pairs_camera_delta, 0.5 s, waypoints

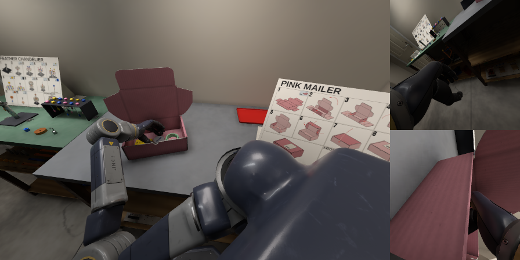R -167 42 592, 60 51 61, -13 -69 71, 59, tips 14 9 125, 22 83 125, 4 82 125, -13 83 121, -27 85 109. L -497 428 251, -7 58 81, 24 80 -55, 34, tips 15 -23 124, 21 -71 125, 4 -72 125, -13 -71 122, -28 -73 109. Base. Head -50 40. Camera 1233, 0 -77 -64

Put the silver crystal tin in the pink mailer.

R: position x=+0 y=-18 z=-15 rotation rx=+0.1 ry=-0.1 rz=+0.0 grip=-2 thumb thumb_x=+2 thumb_y=+2 thumb_z=+0 index index_x=+0 index_y=+0 index_z=+0 middle middle_x=+0 middle_y=+0 middle_z=+0 ring ring_x=+0 ring_y=+0 ring_z=+0 little little_x=+0 little_y=+0 little_z=+0 | L: position x=+1 y=-19 z=-16 rotation rx=-0.1 ry=+0.0 rz=+0.0 grip=-1 thumb thumb_x=+0 thumb_y=-1 thumb_z=+0 index index_x=+0 index_y=+0 index_z=+0 middle middle_x=+0 middle_y=+0 middle_z=+0 ring ring_x=+0 ring_y=+0 ring_z=+0 little little_x=+0 little_y=+0 little_z=+0 | base forward=+0 left=+0 turn_left=+0.0 | head pan=+0.3 tilt=+0.1
